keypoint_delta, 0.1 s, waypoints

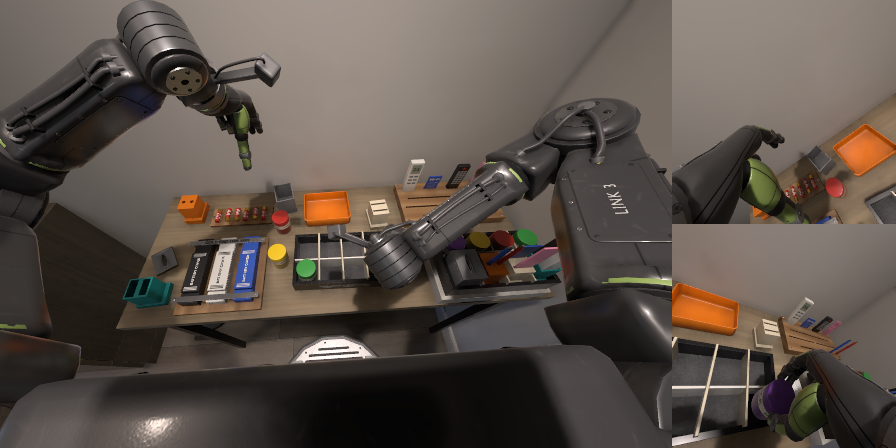R 115 493 242, -1 100 2, 47 -1 88, 44, tips 14 16 124, 24 75 125, 6 75 125, -10 43 56, -22 42 51. L -176 293 397, 0 100 0, 6 0 -100, 96, tips 15 12 123, 23 -106 124, 6 -106 125, -10 -40 67, -21 -39 59. Base. Head -3 56. Camera 620, 0 83 56, 100 0 0

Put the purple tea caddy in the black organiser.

R499518501509500511495500485t501518497i499491498m500490497r500500500l501500500 L499500500501500500501500500t500500500i499500500m500500500r500500501l500500500 B500500500 E500497
